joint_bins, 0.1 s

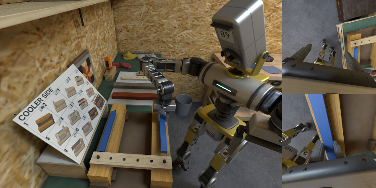R joints 88 46 -88 125 89 -91 26, 345 -141 152, 0 0 -100, 81 -59 0, 29. L joints 136 53 -104 98 -60 109 -106, 388 263 389, 0 0 -100, 46 -89 -1, 110. Torso joints 465. Base. Camera 729 268 737, -41 -69 -60, -85 52 -1

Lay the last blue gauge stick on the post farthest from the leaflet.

126 127 126 127 125 130 128 35 128 128 128 128 128 128 128 255 128 128 128 128
